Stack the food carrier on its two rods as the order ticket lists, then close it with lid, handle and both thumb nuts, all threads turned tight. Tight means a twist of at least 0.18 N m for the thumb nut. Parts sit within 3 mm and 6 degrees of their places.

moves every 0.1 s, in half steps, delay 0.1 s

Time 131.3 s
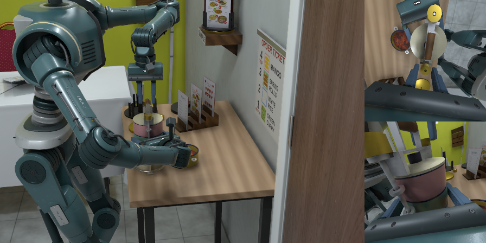C524 R468675616450512586587499550095e446636521 L470648628502600501400502491031e486589700

L500498500500394500500
L500498500500392500500
L500498500498392501500
L500500500498392501500e498490501
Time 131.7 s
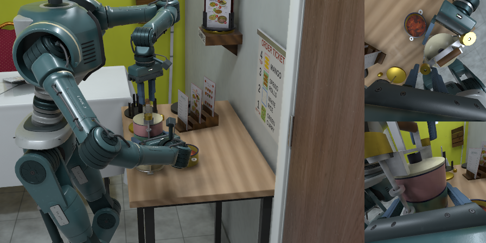C524 R468675616450512586587499550095e446637521 L470648628501600501436502424031e486588700

L500500500500394500500
L499500498500394500500
L500498500500392500500
L500500500499392498500
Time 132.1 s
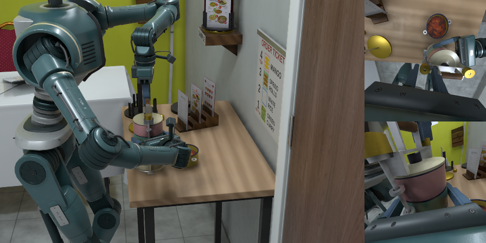C524 R468675616450512586587499550095e446637521 L470648628501600501508501400031e486586700

L500500500499392498500
L498500501498394501500
L500500500498394501500
L500500500500394500500
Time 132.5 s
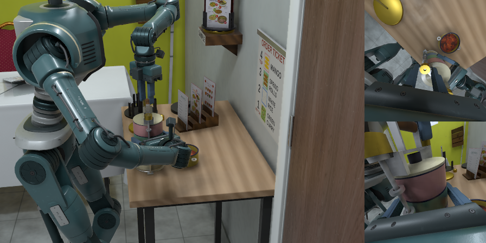C524 R468675616450512586587499550095e446637521 L470648628501600501576499435031e486586700

L500500500500392500500
L500498500500392500500e500490500
L500500500500392500500
L500500500500394500500
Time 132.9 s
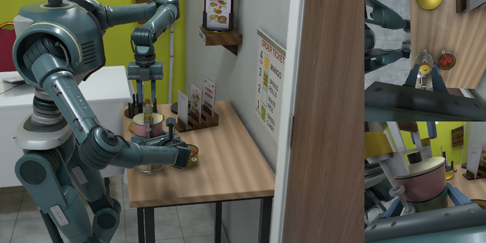C524 R468675616450512586586499550095e446637521 L470648628501600501600499508031e486586700

L500500500500394500500
L500500500499392498500
L500500500499394498500
L500500500498394501500e498492501
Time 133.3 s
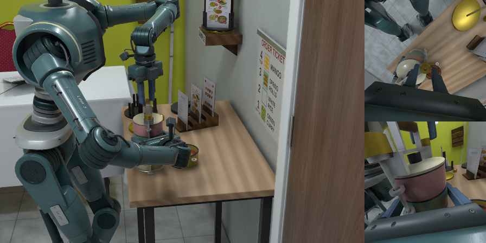C524 R468675616450512586586499550095e446637521 L470648628502600501566498576031e486585700

L500500500498392501500
L500500500500392500500
L500500500500394500500
L500500500500394500500
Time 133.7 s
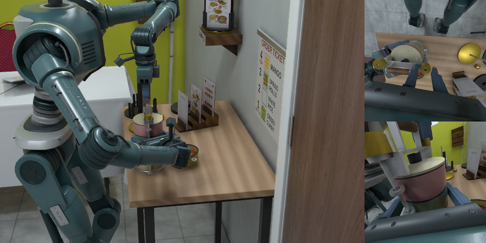C524 R468675616450512586586499550095e446637521 L470648628501600501493499600031e485584700

L500500500500394500500
L500502500500394500500
L500502500500400500500
L500502500500436500500
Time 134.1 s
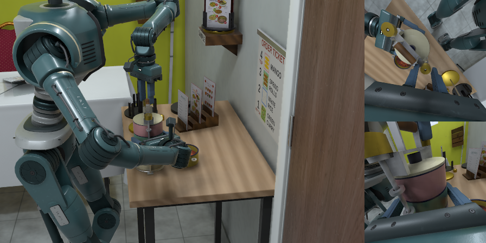C524 R468675616450512586586499550095e446637521 L470648628501600501425500566031e485583700

L500500500500476500500
hold
hold
L500500500500502500488
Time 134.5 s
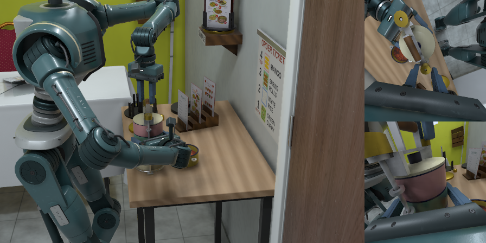C524 R468675616450512586586499550095e446637521 L470648628501600501414501551031e485583700

hold
L498500501500500500500
hold
L500500500500508500500
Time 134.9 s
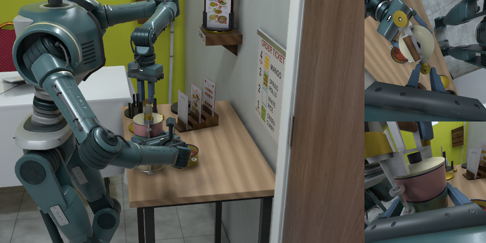C524 R468675616450512586586499550095e446637521 L470648628501600501414501551025e485583700

L500500500500546500493e500498500
L502502499500588500500
L502502499500610500500
L502502499500614500500
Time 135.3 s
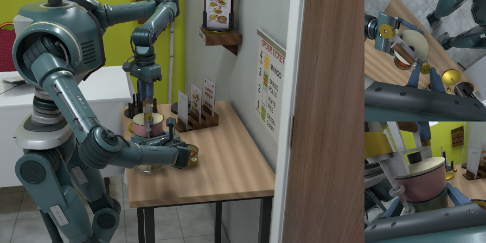C524 R468675616450512586586499550095e446637521 L470648628501600501443500582024e486583700

L502502499500616500500
L500502500500616500500e499498498
L502502499500614500500
L502502499502614499500
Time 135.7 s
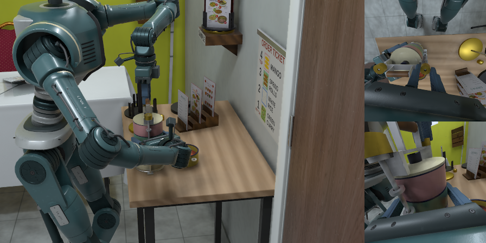C524 R468675616450512586586499550095e446637521 L469648628501600501523499597024e486584700

L502502499502616499500
L502502499502616499500
L502502499502614499500
L502502499502614499500
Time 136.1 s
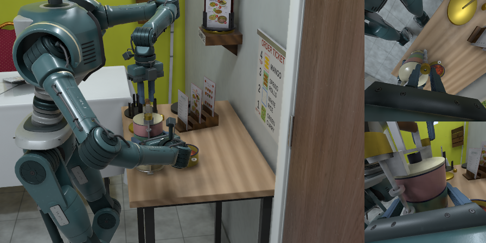C524 R468675616450512586586499550095e446637521 L469648628501600501588499548024e486585700

L502502499502614499500
L502502499501616497500e500496496
L502502499499616498500
L502502499500616500500
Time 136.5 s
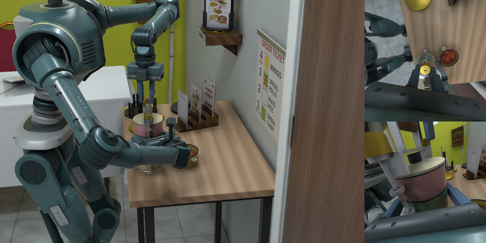C524 R468675616450512586586499550095e446637521 L470648628501600501595499467024e486586700

L502502499499616498500
L502502499499614498500
L502502499500614500500
L502502499500614500500
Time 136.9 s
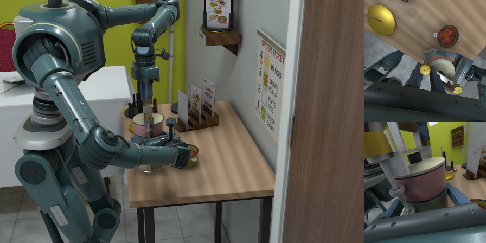C524 R468675616450512586586499550095e446637521 L470648628501600501539500408024e486587700

L500502500499616498500e499496498
L500502500499616498500
L500502500500616500500
L500502500500616500500
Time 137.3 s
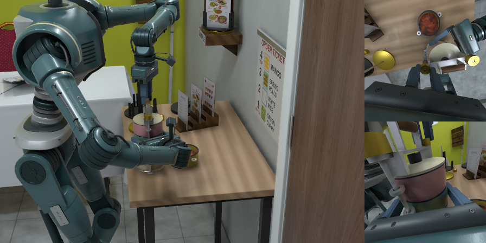C524 R468675616450513586587499550095e446637521 L470648628501600501458501409024e486586700

L500502500500616500500
L500502500502616499500
L500502500502616499500
L502502499502608499500
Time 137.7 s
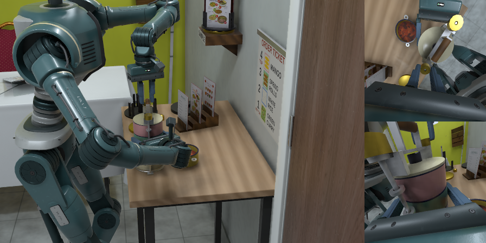C524 R468675616450513586587499550095e446637521 L470648628501600501404501471024e486588700

L502502499500570500500
hold
hold
L500502500499502498500
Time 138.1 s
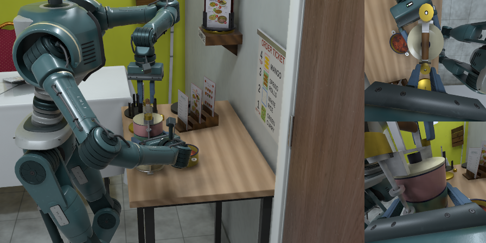C524 R468675616450513586587499550095e446637521 L470648628501600501401501511024e486588700

hold
hold
L502502499502498499510
L502502499502498499507
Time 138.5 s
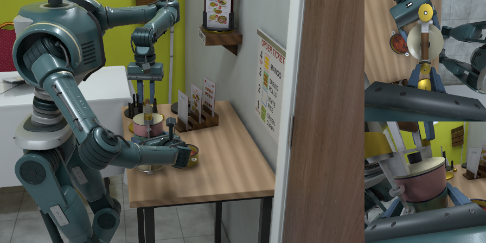C524 R468675616450513586587499550095e446637521 L470648628501600501401501512025e486589701

hold
L500500500499500498500
L500498500499494498500
L500498500500456500500e500494500
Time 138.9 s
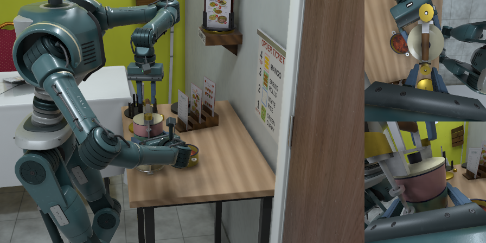C524 R468675616450513586587499550095e446637521 L470649628502600501401502511031e486589700

L500498500498416501500
L500498500498398501500
L498498501500394500500
L500498500500394500500e500494500
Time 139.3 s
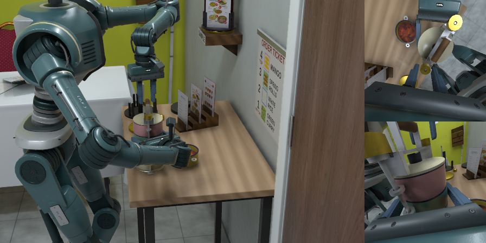C524 R468675616450513586587499550095e446636521 L470648628501600501411501454031e486588700

L500500500500392500500
L500500500500392500500
L500500500500392500500
L500500500497394499500e498492501
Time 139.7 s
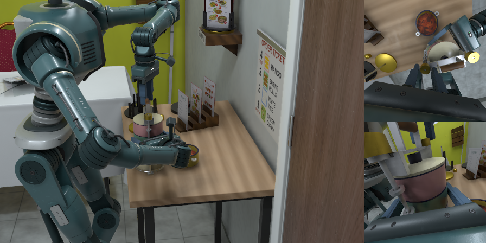C524 R468675616450513586587499550095e446637521 L470648628501600501470502405031e486587700

L500500500497394499500
L500498500500392500500
L500498500500394500500
L499500498500392500500
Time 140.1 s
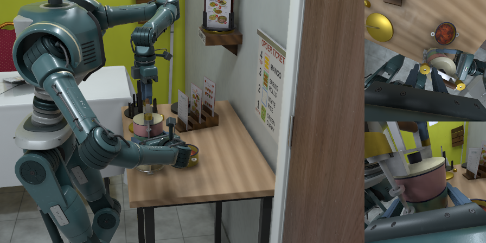C524 R468675616450513586587499550095e446637521 L470648628502600501546500411031e486586700

L498500501498394501500
L498500501498394501500
L500500500500394500500e500492500
L500500500500392500500
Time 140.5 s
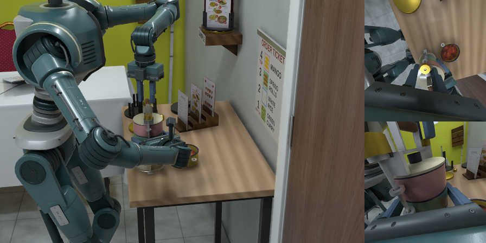C524 R468675616450513586587499550095e446637521 L470648628501600501595499469031e486586700

L500500500500392500500
L500500500500392500500
L500500500500394500500
L500500500499394498500e499490498
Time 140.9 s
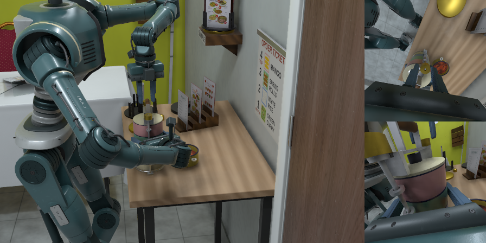C524 R468675616450513586586499550095e446636521 L470648628501600501589499545031e486585700

L500500500499392498500
L500500500500392500500
L500500500500392500500
L500500500500394500500
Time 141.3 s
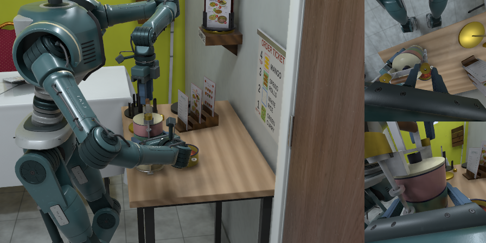C524 R468675616450513586586499550095e446636521 L470648628501600501532499595031e486583700

L500500500500394500500
L500500500500392500500e499490498
L500500500500394500500
L500502500497394499500
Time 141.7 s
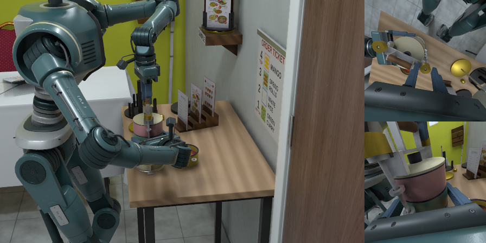C524 R468675616450513586586499550095e446636521 L470648628501600501456500590031e485582700

L500502500497400499500
L500502500500436500500
hold
hold
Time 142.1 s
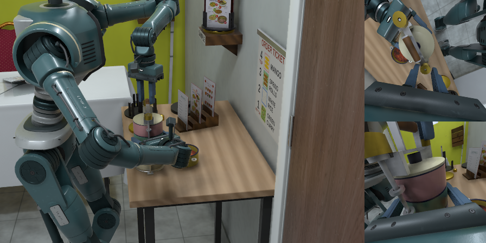C524 R468675616450513586586499550095e446637521 L470648628502600501414501551031e485582700

L500500500500500500500
hold
hold
L500500500500500500488
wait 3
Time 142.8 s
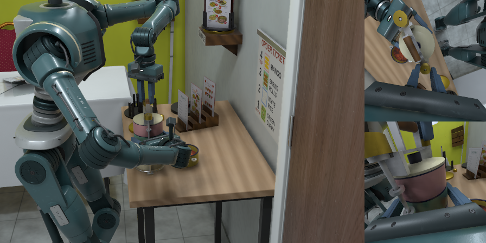C524 R468675616450513586586499550095e446637521 L470648628502600501414501551026e485582700

L500500500500508500500
L500500500500548500492
L500500500500590500500
L502500499500610500500e500500500
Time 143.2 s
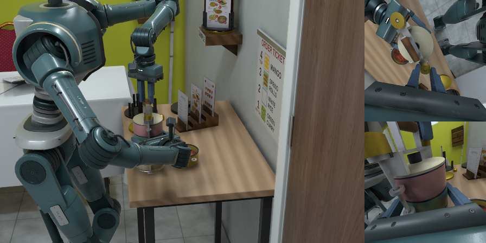C524 R468675616450513586586499550095e446637521 L470648628502600501422501562025e485582700

L502500499500614500500
L500500500502616499500
L500500500502616499500
L500500500502616499500
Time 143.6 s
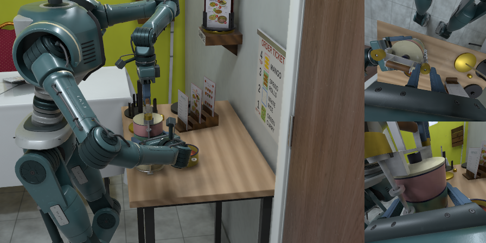C524 R468675616450513586587499550095e446636521 L470648628501600501491500600025e485583700

L500500500502616499500
L500500500502616499500
L500500500502616499500
L500500500502616499500
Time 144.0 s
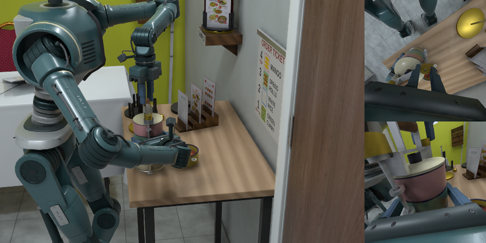C524 R468675616450513586587499550095e446636521 L470648628501600500568499573025e486585700

L500500500502616499500e500494496
L500500500502616499500
L500500500501618497500
L500500500501618497500
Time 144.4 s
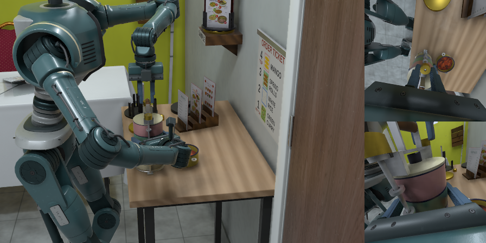C524 R468675616451513586587500550095e446637521 L470648628501600501600499499025e486585700

L500500500501616497500
L500500500501618497500
L500500500499618498500
L500500500500616500500
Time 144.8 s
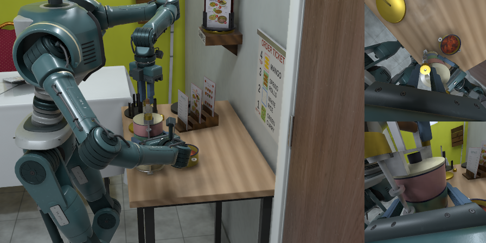C524 R468675616451513586587500550095e446637521 L470648628501600501566500425025e486586700

L500500500500618500500e499496498
L499500498500620500500
L499500498500620500500
L500500500500620500500
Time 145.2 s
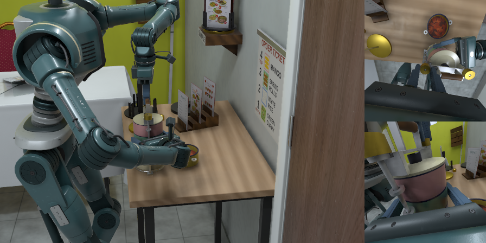C524 R468675616451513586587500549095e446637520 L470648628501600501490501401026e486586700

L502500499500618500500
L501500497500620500500
L499500498500620500500
L499500498500618500500e501500502
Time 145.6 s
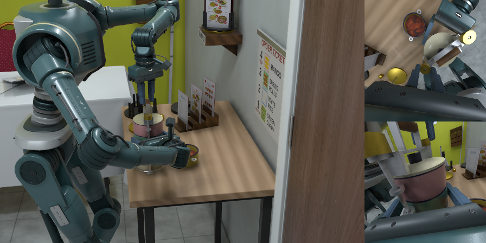C524 R468675616451513586587499549095e446637520 L470648628501600501419502441025e486587700

L499500498500612500500
L500500500502574499500
L500500500
hold
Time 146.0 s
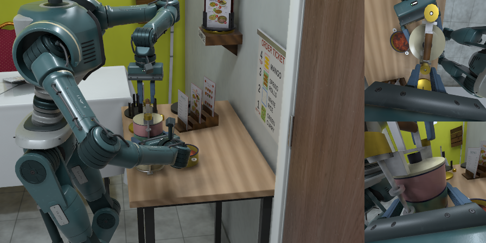C524 R468675616451513586587499549095e446636521 L470648628501600501400501507025e486588700

hold
L500500500500504500510
L500500500500504500506
hold
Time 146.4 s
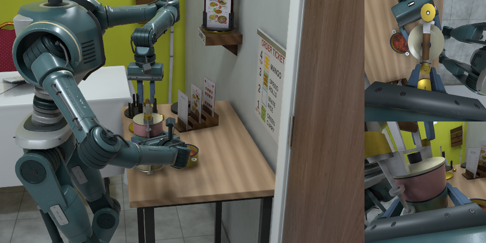C524 R468675616451513586587499549095e446636521 L470648628501600501401501510029e486588700

hold
L500500500499476498500
L500500500497432499500
L500498500498398501500e498492501
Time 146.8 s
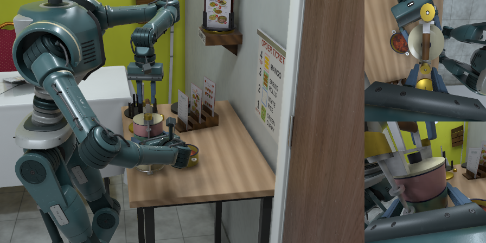C524 R468675616450513586587500550095e446636521 L470648628502600501400502505031e486588700

L500498500500388500500
L500498500500386500500
L500498500500386500500
L500498500498384501500
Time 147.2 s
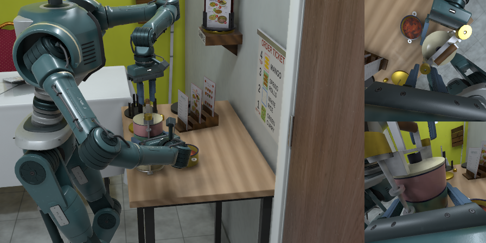C524 R468675616450513586587499550095e446637521 L470648628502600501425502434031e486586700

L500500500498386501500
L500500500500386500500
L500500500500386500500
L500500500500386500500e500490500
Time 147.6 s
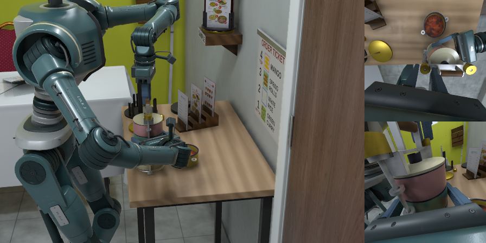C524 R468675616450513586587500550095e446637521 L470648628501600501499501400031e486586700

L500500500500386500500
L500500500499386498500
L500500500499386498500
L500500500498386501500
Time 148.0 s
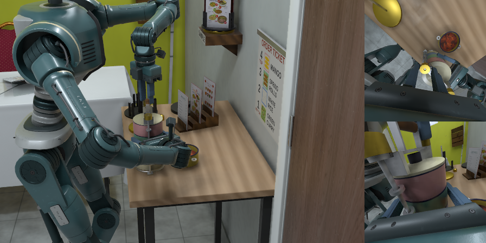C524 R468675616450513586587499550095e446636521 L470648628502600501573500432031e486585700

L500500500498386501500
L500500500500386500500e499490498
L500500500500384500500
L500500500499384498500
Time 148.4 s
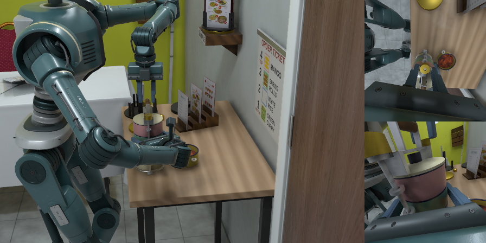C524 R468675616450513586587499550095e446637521 L470648628501600501600499508031e486584700

L500498500499386498500
L500500500500386500500
L500500500498386501500
L498500501498386501500e498490501
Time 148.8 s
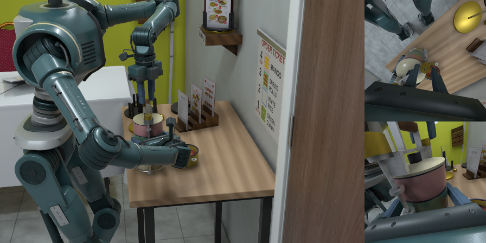C524 R468675616450513586587499550095e446637521 L470648628502600501561498580031e485583700

L498500501500386500500
L500500500500386500500
L500502500500386500500
L500502500500386500500
